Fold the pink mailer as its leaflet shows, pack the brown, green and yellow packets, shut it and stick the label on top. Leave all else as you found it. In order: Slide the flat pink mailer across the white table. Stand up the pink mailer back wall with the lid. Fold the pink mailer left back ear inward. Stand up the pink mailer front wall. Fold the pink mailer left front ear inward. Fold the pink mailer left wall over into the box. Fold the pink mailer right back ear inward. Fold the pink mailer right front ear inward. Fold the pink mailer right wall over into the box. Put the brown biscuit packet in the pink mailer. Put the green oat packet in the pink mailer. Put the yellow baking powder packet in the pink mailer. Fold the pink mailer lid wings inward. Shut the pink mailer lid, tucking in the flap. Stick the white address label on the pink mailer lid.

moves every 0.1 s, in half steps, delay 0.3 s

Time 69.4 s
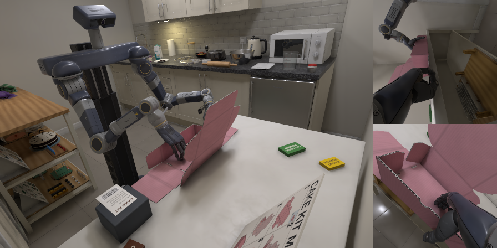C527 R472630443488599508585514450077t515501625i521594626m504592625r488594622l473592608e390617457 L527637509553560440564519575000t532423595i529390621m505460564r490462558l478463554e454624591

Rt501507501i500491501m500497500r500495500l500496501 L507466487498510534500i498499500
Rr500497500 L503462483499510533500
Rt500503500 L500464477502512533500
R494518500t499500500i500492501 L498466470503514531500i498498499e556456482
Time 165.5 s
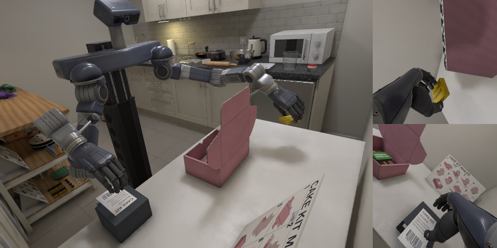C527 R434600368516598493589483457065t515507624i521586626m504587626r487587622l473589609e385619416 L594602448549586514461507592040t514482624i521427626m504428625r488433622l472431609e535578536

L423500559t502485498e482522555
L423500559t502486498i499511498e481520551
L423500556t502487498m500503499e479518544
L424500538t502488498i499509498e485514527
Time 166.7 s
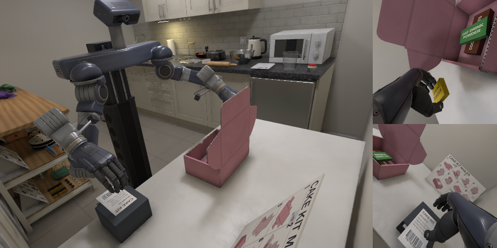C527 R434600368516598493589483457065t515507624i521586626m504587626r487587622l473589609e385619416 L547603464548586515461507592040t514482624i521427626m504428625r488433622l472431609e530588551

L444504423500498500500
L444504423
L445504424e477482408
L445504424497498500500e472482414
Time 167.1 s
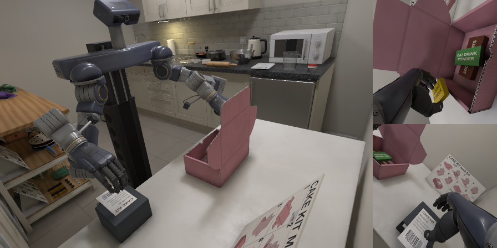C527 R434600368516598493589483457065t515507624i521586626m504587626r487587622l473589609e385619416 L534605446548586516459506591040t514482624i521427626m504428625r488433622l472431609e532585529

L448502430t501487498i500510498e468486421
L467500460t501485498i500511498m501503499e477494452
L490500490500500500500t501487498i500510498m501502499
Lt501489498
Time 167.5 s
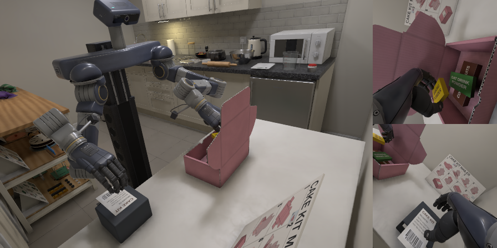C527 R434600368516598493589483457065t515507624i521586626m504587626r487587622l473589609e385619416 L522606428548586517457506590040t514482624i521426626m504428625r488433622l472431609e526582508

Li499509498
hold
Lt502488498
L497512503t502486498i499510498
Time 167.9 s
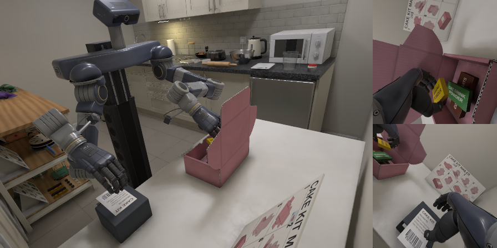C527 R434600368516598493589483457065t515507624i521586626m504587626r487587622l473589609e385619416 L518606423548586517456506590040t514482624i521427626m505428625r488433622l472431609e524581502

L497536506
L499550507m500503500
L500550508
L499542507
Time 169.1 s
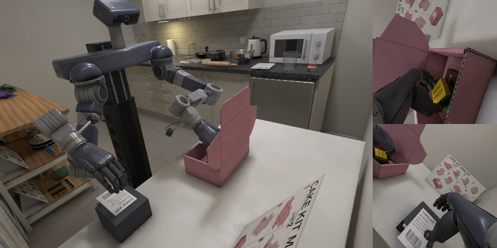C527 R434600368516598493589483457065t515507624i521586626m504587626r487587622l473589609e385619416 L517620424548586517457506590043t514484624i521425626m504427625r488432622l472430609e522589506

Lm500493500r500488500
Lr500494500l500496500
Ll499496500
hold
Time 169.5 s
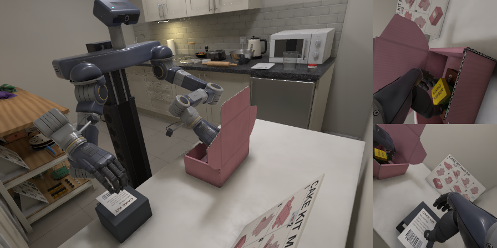C527 R434600368516598493589483457065t515507624i521586626m504587626r487587622l473589609e385619416 L517620424548586517457506590056t514489624i521418626m504418626r488421622l472419609e522588506

Ll500499500
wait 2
R526486508511502494500t500503500i500499500m500499500r500497500l500497500 L500458503
R553476512524504490500t501514500i500494500m500496500 L500416503497500500500t500495500i500504500m500504500r500504500l500504500
R561472512527504490500t500504500i500499500m500499500r500497500 L500402503490498504500t500487500i500511500m500512500r500512500l500511500e511460489
R561472512525504488500t500514498i500492499m500494499 L499404504485494507500i500512500m500512500r500512500l500511500e513466496
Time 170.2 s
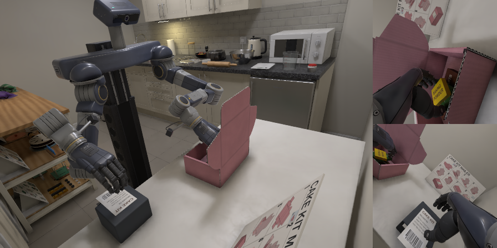C527 R434600368516598493589483457065t515507624i521586626m504587626r487587622l473589609e385619416 L517620424548586517457506590060t515491624i521416626m504415626r487415622l472413609e522588506

R562472513525504488500t499495500i501500500m500499500 L499404507476492510500t500498500i500503500m500504500r500506500l500505500e511472500
R562474513527504487500i500501500 L500404508470492510500t501490499i500505499m500503499r500504500l500504500
R560474513527504487500 L500404508469492512500t500499500i500503500m500503500
R560474513525504488500 L500404508469492512500t500497500m500504500
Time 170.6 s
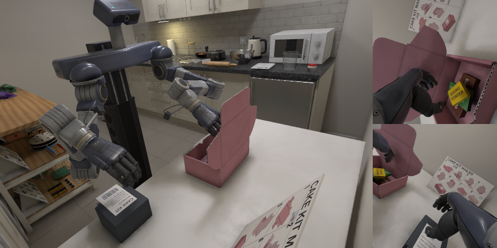C527 R447595370524597511586485452052t515516624i521582625m504583625r487584622l473585609e390615410 L517601424545589512455511588041t515481624i521425626m504425626r487425622l472423609e525581503

R560474513525504488500 L500406508469492512500t501492498i500505499m500503499e506478500
R560474513527504487500 L499408507471490513500t502477494i500512497m500506498e506474497
R561474512525506488500 L501414499471490513500t500498500i500502500m500501500e501478490
R561474512527506490500 L505424489472492512500t499509502i500495501m500499501e497478486
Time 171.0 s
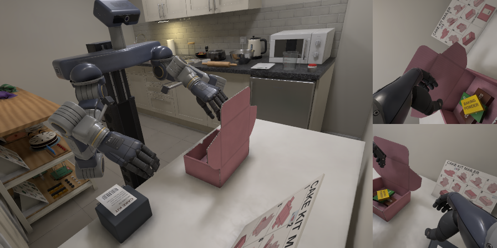C527 R461589373532590530583488446057t515511625i521583625m504583626r487583622l473585609e398611406 L517580424536593493448527581033t515477624i521429625m504429625r488429622l472427610e526577504

R560476513528504488500 L511440472486490512500m500497501
R560476513527504487500 L515454456500488511500
R560478508525504488500 L519468440509486514500
R559480502522504488500 L524480432512486514500t500496500i500504500m500504500r500505500l500504500
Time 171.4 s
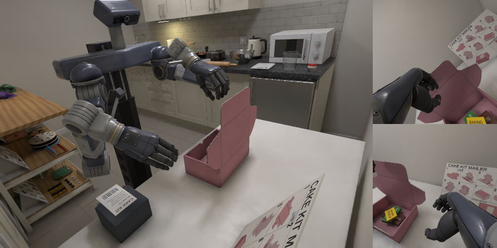C527 R475583376541579546580493441057t515511625i521583625m504583626r487583622l473585609e405608404 L517561423528592474439538570022t515470623i521434625m504432625r488429622l472427610e527571502

R559486496521504490500 L523492433511488511500t500492500i500508500m500508500r500508500l500508500
R561490489517504491500 L520506445510490510500t501490498i500504499m500502499r500505500l500506500
R563492478511502494500 L512530467506494506500t500499500i500502500m500502500r500503500
R566498466504502496500 L505552489t500498500i500504500m500504500r500506500l500506500
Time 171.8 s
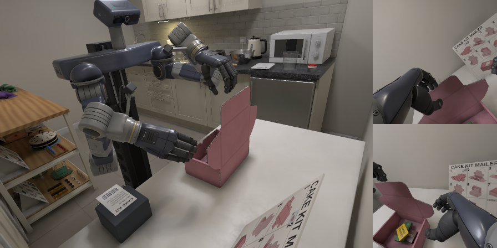C527 R489578378549564560579498438057t515511625i521583625m504583626r487583622l473585609e413606404 L521553410520596481429528564030t515476624i521431625m504431625r488430622l472428610e520561491

R567502459501502496500 L501558501t500500502i500503501m500504501e510540513
R563508458503502497500 L500550506t500498501i500504500m500505500r500506500l500506500e510532513
R552516467503502497500 L499546504t500497500i500505500m500505500r500506500l501506500e507532513
R539524480 L497542503t500494500i500505500m500505500r500506500l501506500
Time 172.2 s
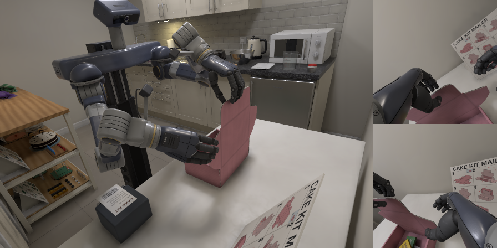C527 R504577373552555565578500437057t515511625i521583625m504583626r487583622l473585609e420600402 L524559401516598487424520562018t515469624i521436625m504436625r487437622l472435610e516560486

R525532491503502497500 L497524503i500505500m500505500r500506500l500506500
R514540503504500496500 Lt500495500i500505500m500505500
R503548514503500497500 Lt500498500i500505500m500505500r500501499
R496552521503502497500 L500500503t500490497i500504498m500502499r500503499l501502499
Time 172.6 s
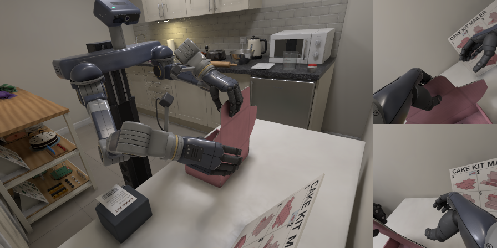C527 R516580365553553566577501437057t515511625i521583625m504583626r487583622l473585609e426593401 L524570401516598487424521562008t515466624i521442625m504443625r487445622l473443610e518567488

R493552524504502496500 L500506503t502475490i499510495m500504497r501504498l501503499
R493550524504500496500 L500512503t505462480i499516491m500508495r501506497l501503499
R497530517 L501510504t506461477i499518490m501509494r501507497
R502510507 Lt506462478i499519490m501510495l501504499
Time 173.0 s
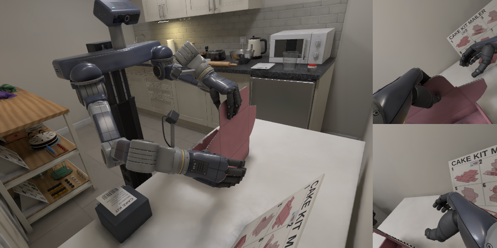C527 R518591367555549567577501436057t515511625i521583625m504583626r487583622l473585609e425599405 L524571401516598487425521562001t515463625i521448625m504448625r487448622l472446610e518567489

hold
hold
Lr502508497
R499498501
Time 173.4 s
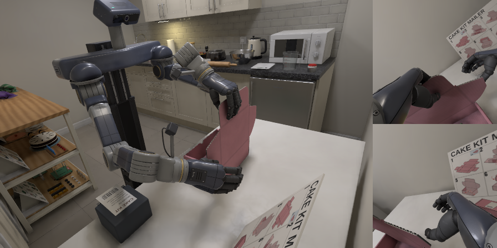C527 R517598370556547568577500436057t515511625i521583625m504583626r487583622l473585609e424604408 L524572402517598487425521563000t515460624i521448624m505448624r487448622l472447610e518568489

R486498512
R462498530499500499500e472532515
R451498545
R456498554499498499500
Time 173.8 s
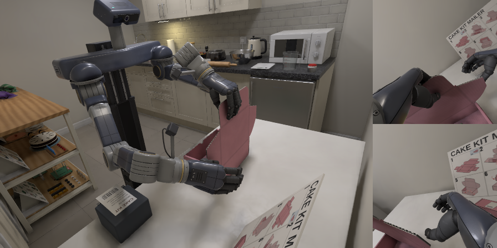C527 R517598370556547568577500437057t515511625i521583625m504583626r487583622l473586609e424604408 L524572401517598487425521563000t515460624i521448624m504448624r487448622l472447610e518568489

R473498565
R490500571
R505502566t501495500
R516502558t501494500
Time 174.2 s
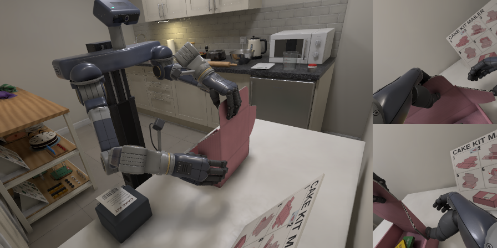C527 R507597380557547568577499436054t515514625i521583625m504583626r487583622l473585609e417613414 L524572402517598487425521563000t515460624i521448624m504448624r487448622l472447610e518568489

R522502546t501501500i500499500m500499500r500497500l500497500
R525502532t501509500i500496500m500498500
R523502522t502522497i500490499m500495499r500495500l500495500
R519500515t503535491i500482498m500491498 Li498518491m501509496r501509496l501504498
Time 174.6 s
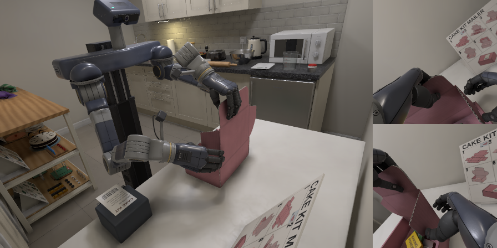C527 R509598393556547568578499437057t514511624i521583625m504583626r487583622l473585609e415619421 L524572402517598487425521563000t515460624i521448624m504448624r487448622l472447610e518568489

R516500512t504537486i500479496m500489497
R514500514t503520493i500485498m500494499
R513498515t501507499i500481496m500488499r500492500l500492500
R513498515t499495504i500487498m500492500r500489500l500490500
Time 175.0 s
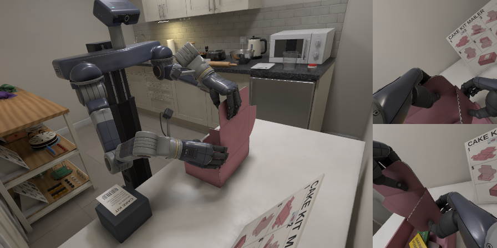C527 R513598397556547568577499437025t515536620i521576625m504577624r488578622l473580609e416619423 L524572401517598487425521563000t515460624i521449624m505448624r487449622l472447609e518568489

R513498515t499493505i500487498m500491499r500490500l500490500
R510500515t499492504i500494499m500497500r500494500l500494500
R507500513t500499501i500493499m500497500r500496500l500496500 Lm499508495r503509496l502503499
R507500510i500495499r500497500l500497500
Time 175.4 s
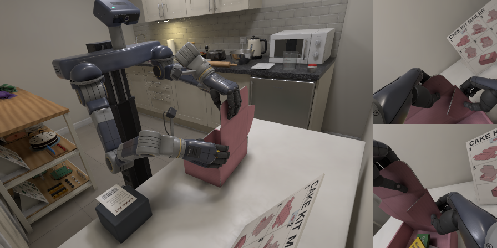C527 R516598397557547568577499436009t516544618i521567624m504568624r488569622l473571609e418619423 L524572402517598487425521563000t515460624i521449624m505449625r486449622l472448609e518568489

R507500507t502511496i500491498m500496499r500497499
R507500504t503514494i500490497m500496499r500497499
R506500503t504522489i500484495m500493498r500496499
R504498499t504520490i499485495m501493498r501496499
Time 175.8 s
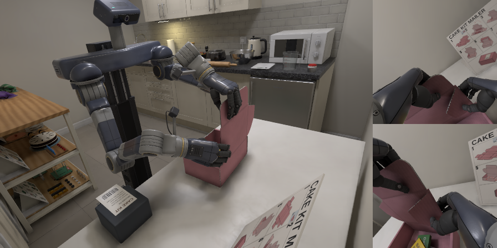C527 R517598398556547568577499437011t514540621i521565624m504566624r487565622l473566609e418619423 L524572402517598487425521563000t515460624i521448624m503449624r488449622l472448609e518568489

R504498499t504520490i499484495m501492498r501496499l500497500 Lt504464479i498522489r500506496
R504498499t504522489i499483494r500496499 Ll499500500
R506498497t504523488m500492497r500496499l500496500
R506498497i499483494m500492497l500497500
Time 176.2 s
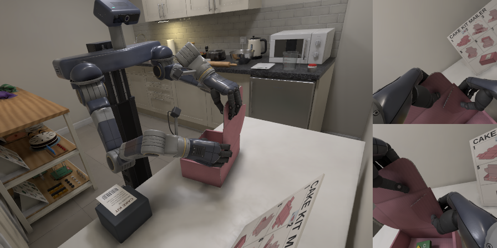C527 R518598398556547568578499437001t515545619i521561623m504562623r488563621l473565609e419618422 L525572402517598487425521562000t516459623i521447625m503449624r489451621l473450608e518568489

R506498497t504522489i499484494
Rt504520490i500486495m500493498l501498499
Rt504519491i501487495m500494498l501498499
Rt504517493i500489496m500495498
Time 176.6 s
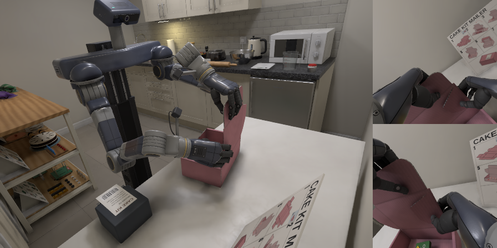C527 R519598397556547568578499437001t515545620i520560624m504561624r488562621l472561610e420617422 L525572402517598487424521562000t516459623i521446625m503449624r487451621l472450608e518568489

Rt503515494i499490497m500496498l500501500
R500498503t502508497i499495498m500498499r500499500l500501500 Lt502481492i499512495m501504498r501503499
R499498504t500500499i501500500m500499500r500501500l500501500 L492502500t501500500i500501500m500501500r500501500
R494500506t500499500i501501500m500501500 L490498502t500501500i500498500m500499500r500499500l500498500
R494500506t500498500i501502500m500502500r500502500l500502500 L492494503t500502500i500497500m500497500r500497500l500497500
R494500506t501500500i500501500 L493474504t500499500i500499500m500499500r500499499l500499500
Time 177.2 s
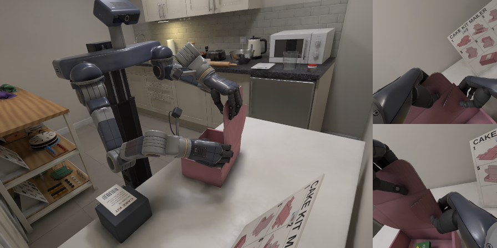C527 R519598397556547568578499437003t514543621i521560624m504561625r488562622l473561609e420617422 L525572402517598487424521562000t516460624i520446625m503448624r487450621l472450608e518568489

R494498506t500499500i500502500m500502500r500503500l500503500 L493440504t500500499i500499500m500499500r500499500l500498500
R493498507t500488501i500509500m500508500r500506500l500510500 L496420507t500509500i500491500m500489500r500489500l499487500
R492498506t500482502i499511500m500510500r500507500l500510500 L497416509t500521500i500482500m500483500r499477501l499480501e493442487
R489500503t501481502i499510500m500509500r500508500l500509500 L517432522496500504500t500508501i500494500m501492501r500491500l500491501e509458508
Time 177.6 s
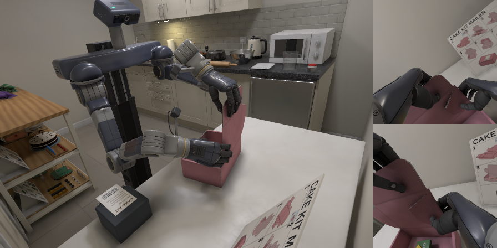C527 R518598398556547568578499437007t515541621i521562625m504563625r488564622l473562609e419618422 L524568402516598487424521562002t515462624i521443626m503446624r487449621l472448608e518567488

R489500500t501482502r500506500l500506500 L552462544486502512500t500509500i500492500m501491501r501489500l500489500
R490500499t502483501i500504501m500504501r500507500l500507500 L577486561480504514500t500512500i500488500m500486501r501488500l500485500
R490498499t501487500m500503500r500504500 L586492569479506516500t500514500i500485500m500484500r501484500l501485500
R486498497t501489499i500505500m500505500r500505500l500505500 L586494569480506517500l502492500
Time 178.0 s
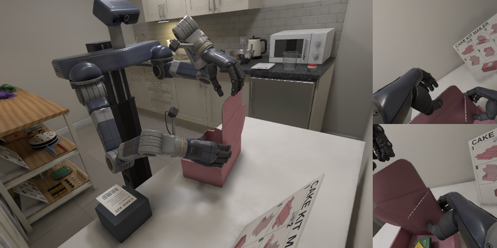C527 R516598398556547568578499437037t514522623i521574625m504574625r488574622l473573609e418619423 L526552405514598484424521562028t515475624i521432626m504433625r487433622l471433609e517556487

R482498493t501493500l500504500 L582494568480506517500l501495500e535538570
R476496479t500500501i500505500m500505500r500505500 L580494567479506516500
R467494462t499505501r500503500l500503500 L583496567478506517500
R457482450499500501500t499510500i500495500m500499500r500495500l500496500 L570506551480504517500
